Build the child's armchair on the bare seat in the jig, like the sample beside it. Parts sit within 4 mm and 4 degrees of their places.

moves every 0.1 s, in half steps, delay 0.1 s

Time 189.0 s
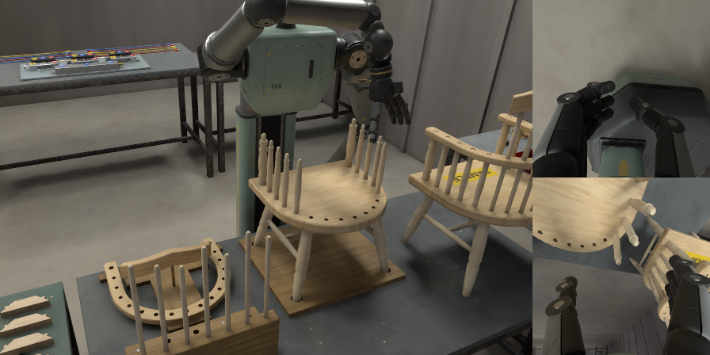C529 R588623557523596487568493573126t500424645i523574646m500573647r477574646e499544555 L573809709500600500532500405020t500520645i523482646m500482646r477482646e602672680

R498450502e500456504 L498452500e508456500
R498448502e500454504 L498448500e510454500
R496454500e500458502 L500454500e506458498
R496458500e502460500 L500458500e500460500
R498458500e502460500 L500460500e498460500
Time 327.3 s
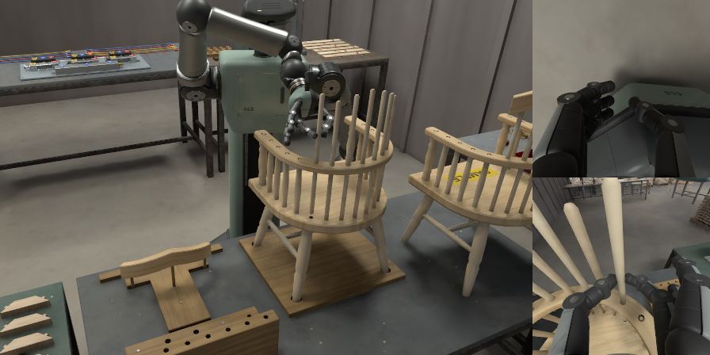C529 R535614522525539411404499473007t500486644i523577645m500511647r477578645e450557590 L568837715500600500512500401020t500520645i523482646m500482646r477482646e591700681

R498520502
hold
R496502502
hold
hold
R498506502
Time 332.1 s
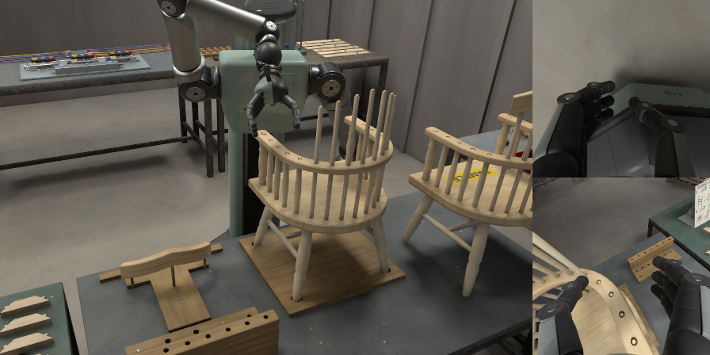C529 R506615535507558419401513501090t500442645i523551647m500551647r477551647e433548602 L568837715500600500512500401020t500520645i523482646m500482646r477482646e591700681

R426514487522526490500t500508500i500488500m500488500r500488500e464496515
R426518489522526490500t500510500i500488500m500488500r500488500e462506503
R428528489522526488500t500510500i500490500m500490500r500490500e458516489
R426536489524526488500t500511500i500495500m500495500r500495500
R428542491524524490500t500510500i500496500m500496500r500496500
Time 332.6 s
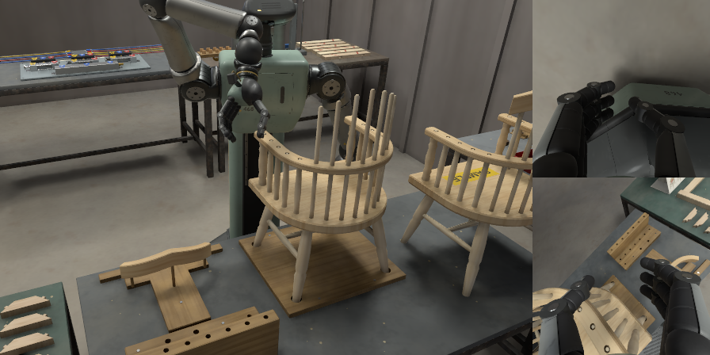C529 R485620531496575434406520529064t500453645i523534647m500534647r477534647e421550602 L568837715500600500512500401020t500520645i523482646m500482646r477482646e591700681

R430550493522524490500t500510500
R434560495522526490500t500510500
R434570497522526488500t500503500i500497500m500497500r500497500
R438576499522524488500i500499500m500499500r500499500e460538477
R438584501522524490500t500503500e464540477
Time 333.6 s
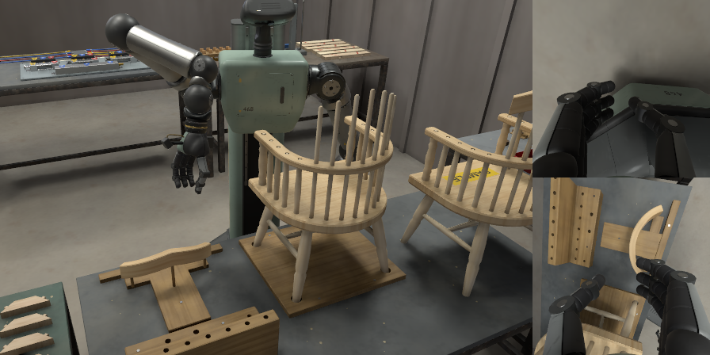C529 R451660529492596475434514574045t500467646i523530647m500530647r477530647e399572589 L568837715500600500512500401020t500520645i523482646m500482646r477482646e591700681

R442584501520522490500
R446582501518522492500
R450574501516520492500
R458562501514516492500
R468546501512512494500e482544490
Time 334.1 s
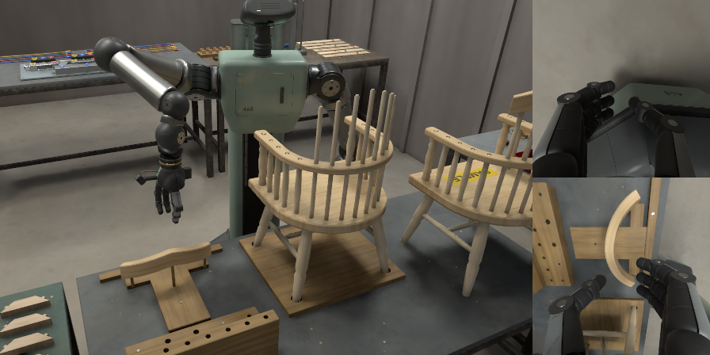C529 R437681529496600493450505587044t500468645i523530647m500530647r477530647e391586584 L568837715500600500512500401020t500520645i523482646m500482646r477482646e591700681

R482526500506508498500e488538490
R494508502502504500500
hold
R502496502
hold
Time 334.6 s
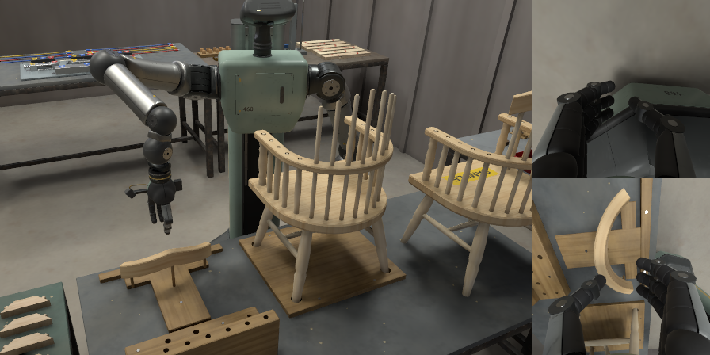C529 R431690529500600500458500591044t500468645i523530647m500530647r477530647e388593583 L568837715500600500512500401020t500520645i523482646m500482646r477482646e591700681

R504506494
R510518482
R517530470
R521540458
R519542462t500503500i500496500m500496500r500496500
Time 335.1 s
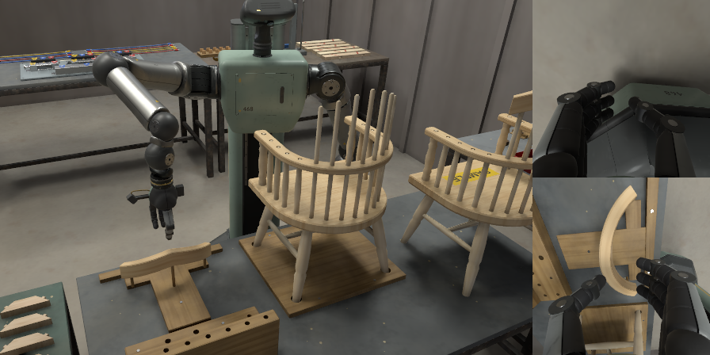C529 R433694525500600500458499591044t500468645i523530647m500530647r477530647e391595579 L568837715500600500512500401020t500520645i523482646m500482646r477482646e591700681

R514538476t500504500i500495500m500495500r500495500e516532478
R506534488t500504500i500495500m500495500r500495500e500538488
R500534498498500498500t500501500i500499500m500499500r500499500e496536492
R500532502t500505499i500497499m500497499r500497499e496524496
R500532502t500501500i500499500m500499500r500499500e502520494
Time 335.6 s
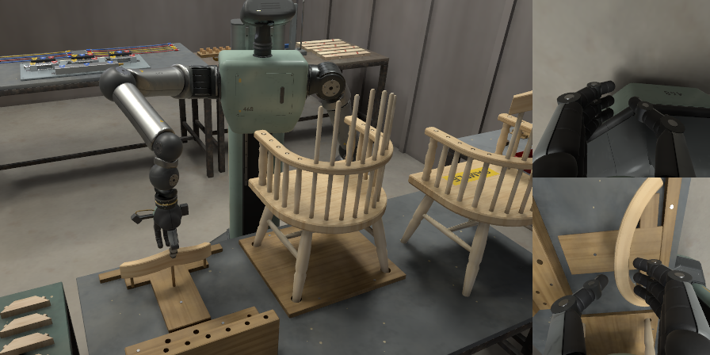C529 R436705519500600500458500591036t500472645i523525647m500525647r477525647e396604573 L568837715500600500512500401020t500520645i523482646m500482646r477482646e591700681

R500522500t500501500
R500508502t500505499i500497500m500497500r500497500
R500500502t500500501i500499500m500499500r500499500
Rt500500501i500501500m500501500r500501500
Rt500501501i500498500m500498500r500498500
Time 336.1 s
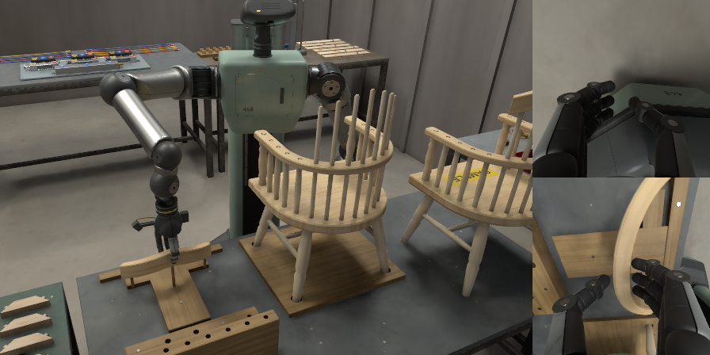C529 R436710519500600500458500591031t500475644i523523646m500523646r477523646e396606573 L568837715500600500512500401020t500520645i523482646m500482646r477482646e591701681

Rt500504500i500495500m500495500r500495500
Rt500505500i500495500m500495500r500495500
Rt500505500i500495500m500495500r500495500
Rt500505500i500501500m500495500r500501500
Rt500502500m500495500
Rt500499500m500495500
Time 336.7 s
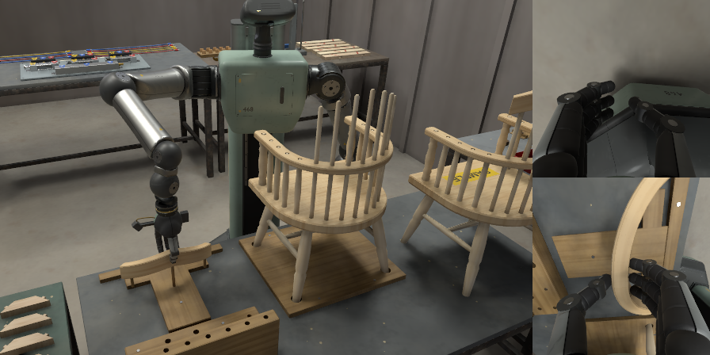C529 R436710519500600500458500591021t500479645i523519647m500518647r477520647e396606573 L568837715500600500512500401020t500520645i523482646m500482646r477482646e591701681

Rt500505498i500497499m500498499r500496499
Rt500514495i500492498m500494497r500491498
Rt500523490i500487496m500490495r500487496
Rt500523489i500488496m500488495r500488496
Rt500522490
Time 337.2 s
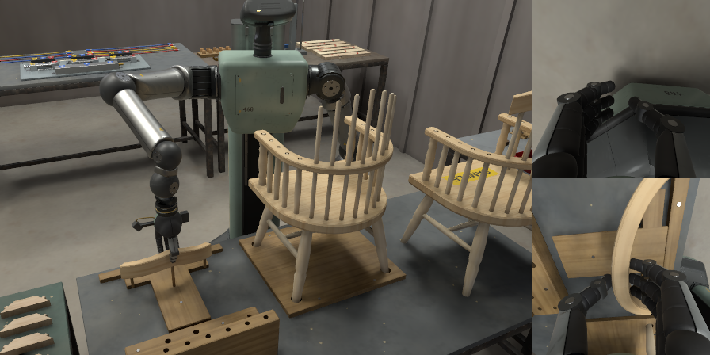C529 R436710519500600500458500591018t500481644i523518646m500516646r477519646e396606573 L568837715500600500512500401020t500520645i523482646m500482646r477482646e591701681

R500490502r500488496
R500478502
R500466500i500488496
R500460500
R500448502
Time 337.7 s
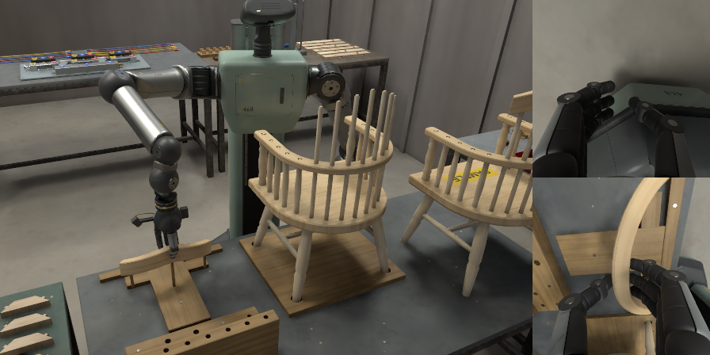C529 R436705519500600500458500591017t500481644i523519646m500516646r477519646e396605573 L568837715500600500512500401020t500520645i523482646m500482646r477482646e591701681

R502434502
R502418502
R500408502
R500402502e512442514
R500400500e520432516
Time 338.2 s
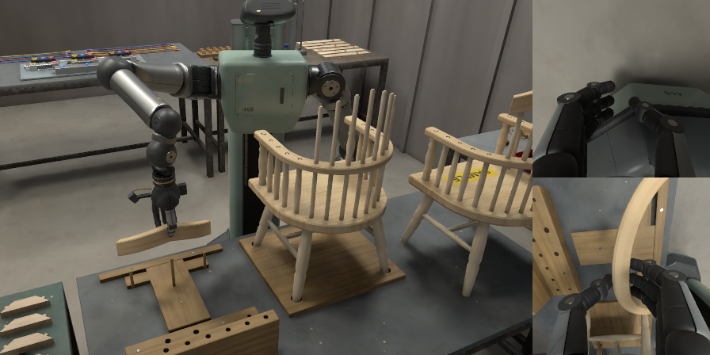C529 R436685519501600499458501591017t500481644i523519646m500516646r477519646e394596577 L568837715500600500512500401020t500520645i523482646m500482646r477482646e591701681

R502400500e524432518
R502402502e528434521
R500406502e530438523
R500410502e532442523
R500426502e528456517
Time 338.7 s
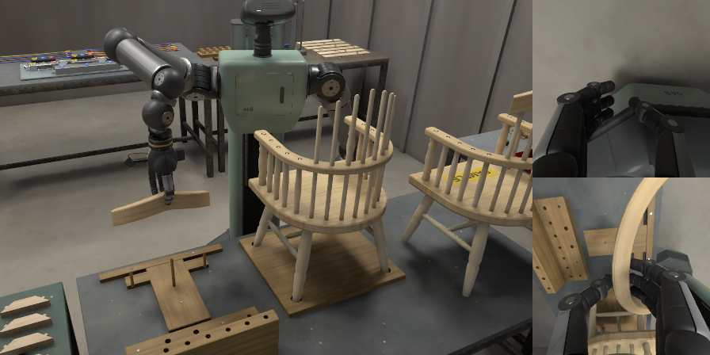C529 R436659519500600500458501591017t500481644i523519646m500516646r477519646e400578583 L568837715500600500512500401020t500520645i523482646m500482646r477482646e591700681

R500448502e522468510
R500470502e518478506
hold
R500496502
hold
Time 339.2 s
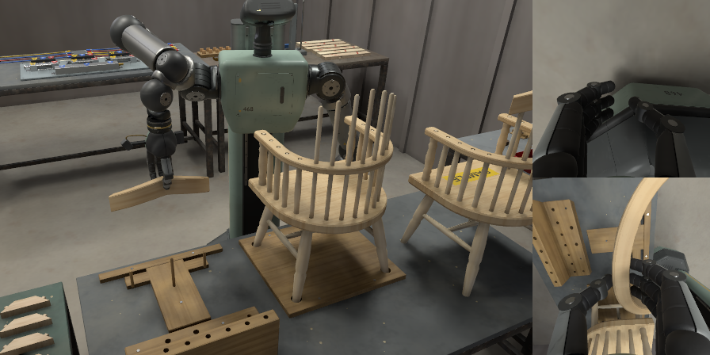C529 R436649519500600500457500591017t500481644i523519646m500516646r477519646e404570586 L568837715500600500512500401020t500520645i523482646m500482646r477482646e591700681

hold
R500496502 L500498500
R500490502e504492498 L500494500e500492500
R500482502e502484498 L500486502e498484502
R500474502e502476498 L500478502e498476502
R500468502e502470498 L500470500e498470500
R500460502e502462498 L500462500e500462500
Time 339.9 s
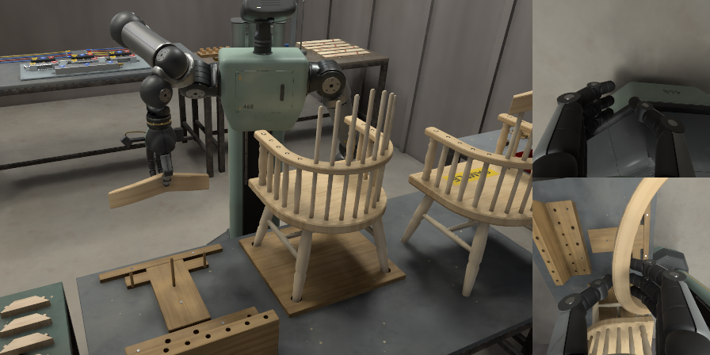C529 R436646519500600500458500591017t500481644i523519646m500516646r477519646e405567586 L568834715500600500512500401020t500520645i523482646m500482646r477482646e591697681

R500454502e502458500 L500456500e502458498
R500450504e504456500 L500452502e508456496
R500446502e506454500 L500450500e514456496
R500450502e506456500 L500454500e508458498
R500458502e502460498 L500460500e500460500
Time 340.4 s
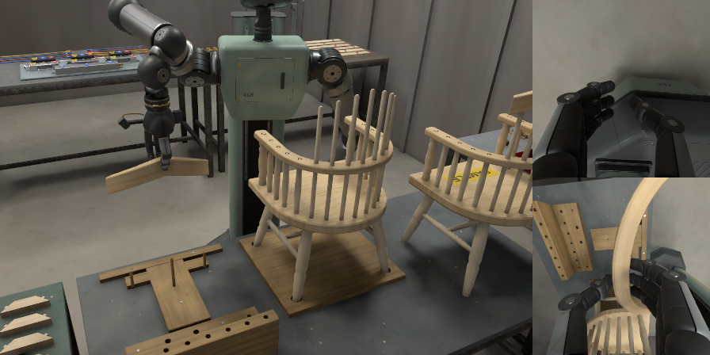C529 R436634519500600500458500591017t500481644i523519646m500516646r477519646e405555587 L568821715500600500512500401020t500520645i523482646m500482646r477482646e593686681

R500460502e502460498 L500462500e498460500
R500458502e502460498 L500460502e500460500
R500458504e502462498 L500462502e498462500
R500456504e502460498 L500460500e502460500
R500458502e502460498 L500460500e502460500
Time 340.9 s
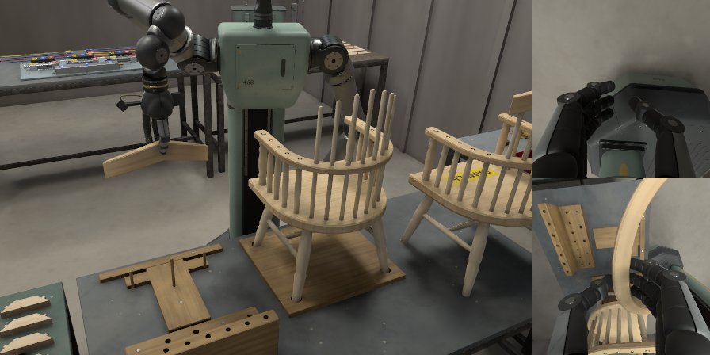C529 R436623519500600500458500591017t500481644i523519646m500516646r477519646e405544587 L568810715500600500512500401020t500520645i523482646m500482646r477482646e593675681

R500460502e502460498 L500462502e498462500
R500458502e504460498 L500460500e500460500
R500458502t500520492r500487496e502460498 L500460500e502460500
R500458502e502460498 L502460502e500460500
R500458504e502460498 L500462500e498460500
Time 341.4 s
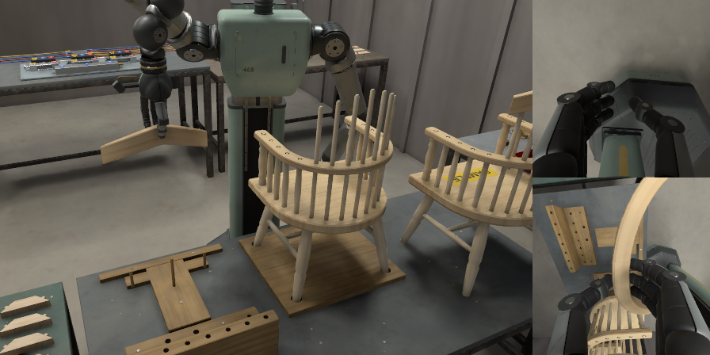C529 R436612519500600500457500591017t500481644i523519646m500516646r477519646e405533587 L568799715500600500512500401020t500520645i523482646m500482646r477482646e593664681

R500456504e502460500 L498460500e500460498
R500456502e504460498 L500458502e500460498
R500458502e502458498 L502460500e498460500
R502458502e502458498 L500460500e498458500
R500454504e502458498 L498458502e500458500
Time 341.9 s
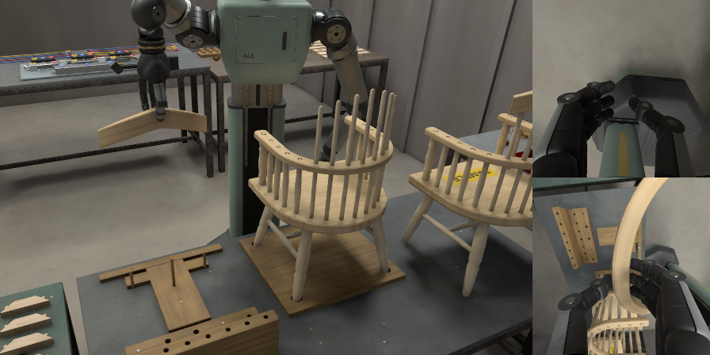C529 R436601519500600500457500591017t500481644i523518646m500516646r477518646e405522587 L568788715500600500512500401020t500520645i523482646m500482646r477482646e593652681

R500454504e502458500 L500458502e502458500
R500454502e504458500 L502458500e504458500
R500456502e504460498 L500460500e502460500
R500456502e502460498 L500460502e500460500
R500460504e502462498 L500462502e498462500
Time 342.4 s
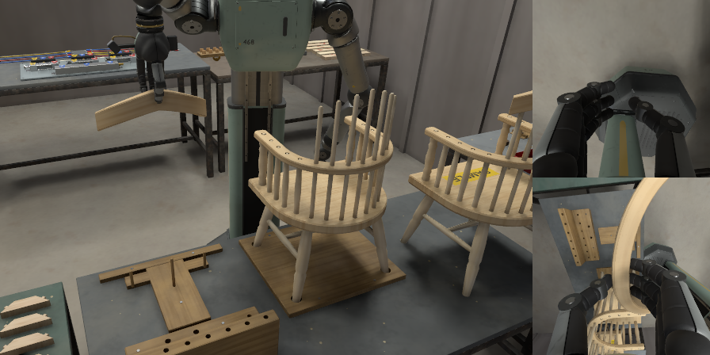C529 R436589519500600500457500591017t500481644i523518646m500516646r477518646e405511587 L568777715500600500512500401020t500520645i523482646m500482646r477482646e593641681

R500460504e502460498 L500460500e500460500
R500456502e502458498 L498460500e500460498
R500456502e502458498 L500460502e500460500
R500456502e502458498 L500460500e500460500
R500460504e502460498 L500462502e498460500
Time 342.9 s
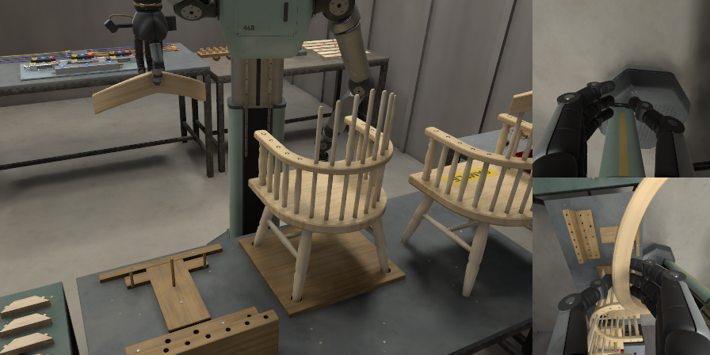C529 R436578519500600500457500591017t500481644i523518646m500516646r477518646e405500587 L568766715500600500512500401020t500520645i523482646m500482646r477482646e593630681

R500464504e500462498 L500466502e494462500
R500470504e498466496 L500472502e486466504
R500476502e500476496 L500480500e490474502
R500484502e502486498 L500486500e498486500
L500494502
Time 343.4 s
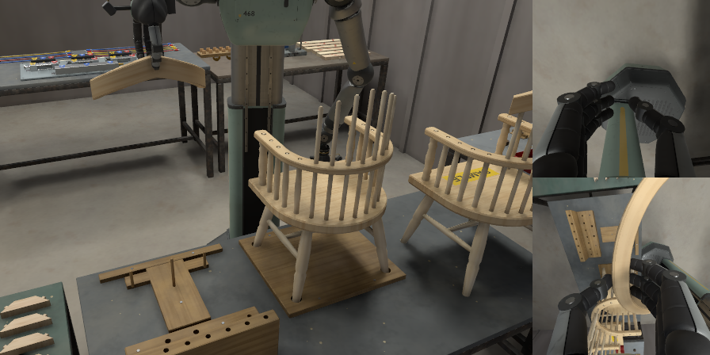C529 R436569519500600500457500590017t500481644i523518646m500516646r477518646e404490586 L568757715500600500512500401020t500520645i523482646m500482646r477482646e590620681

hold
hold
hold
hold
B501500502
B508500512
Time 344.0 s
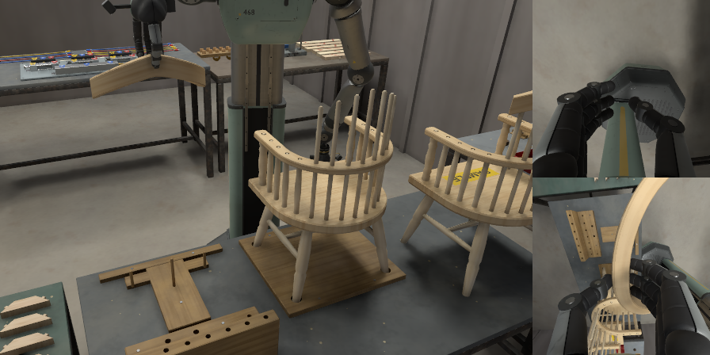C529 R436569519500600500457500591017t500481644i523518646m500516646r477518646e404490586 L568757715500600500512500401020t500520645i523482646m500482646r477482646e591620681

R500496502 B520500528
B533500545
B541500556
R506504484502500502500 B542500558
B540500555
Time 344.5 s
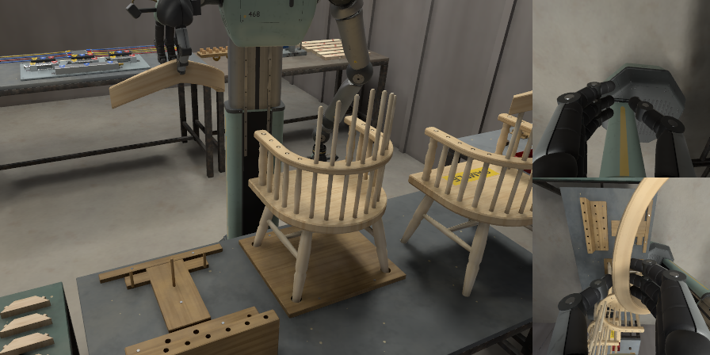C529 R457569501501600499447501585017t500481644i523518646m500516646r477518646e417490563 L564757711500600500524500403020t500520645i523482646m500482646r477482646e590620680

B531500543
B519500528
hold
hold
hold
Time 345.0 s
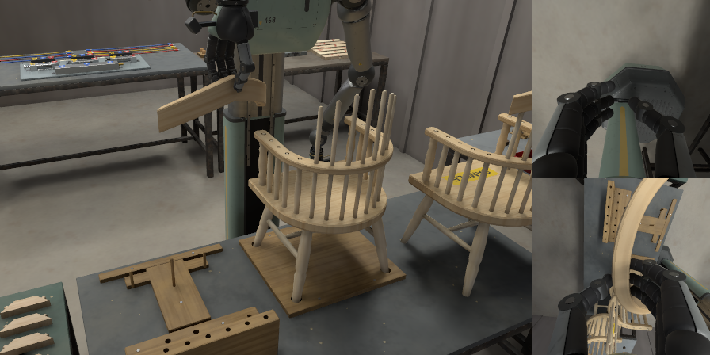C529 R484569481500600500435500576017t500481644i523518646m500516646r477518646e434489539 L560757705500600500537500407020t500520645i523482646m500482646r477482646e590620679

Ri500487496r500487495
hold
hold
hold
hold
